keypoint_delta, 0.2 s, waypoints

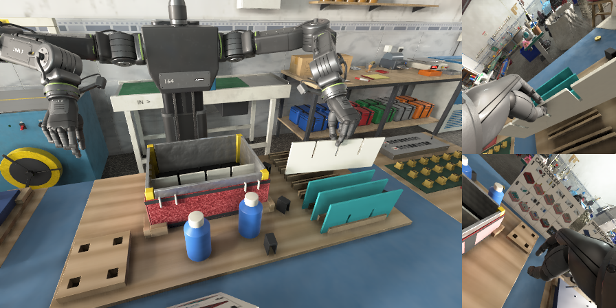R -354 276 461, 0 100 0, 27 1 -96, 14, tips 13 21 105, 13 57 105, 5 36 62, -8 34 56, -18 33 50. L 289 288 536, 2 100 -7, -39 7 92, 0, tips 12 -32 104, 15 -44 105, 5 -37 55, -8 -33 50, -17 -33 45. Base. Camera 482, 1 52 85, 100 -1 0

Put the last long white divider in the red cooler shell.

R499500500499501503502501495t500500500i500500500m500500501l500500500 L453437504501500501501500501t502489496i501511496m500499498r499500499l500499498 B501500499
